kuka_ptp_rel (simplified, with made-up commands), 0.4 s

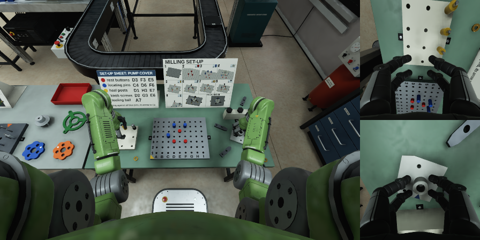R joints 22 -10 48 58 140 119 31, 462 -350 37, 0 0 -100, 5 100 0, 35, tips 18 -26 146, 18 26 147, -18 26 147, -18 -26 147. L joints 17 -25 66 68 126 140 -67, 429 304 120, 0 0 -100, 100 6 0, 34, tips 18 25 147, 18 -26 147, -18 -25 146, -18 25 147. Torso joints 830. Base. Head 0 60. Camera 100 0 810, 50 0 -87, 0 -100 0

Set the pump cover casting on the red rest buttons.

R: GRIP(24.5)
R: SET_thumb({thumb_x 0.0, thumb_y 6.0, thumb_z 0.0})
R: SET_index({index_x 0.0, index_y -6.1, index_z -0.1})
R: SET_middle({middle_x 0.0, middle_y -6.1, middle_z -0.1})
R: SET_ring({ring_x 0.0, ring_y 6.5, ring_z 0.0})
L: GRIP(34.2)
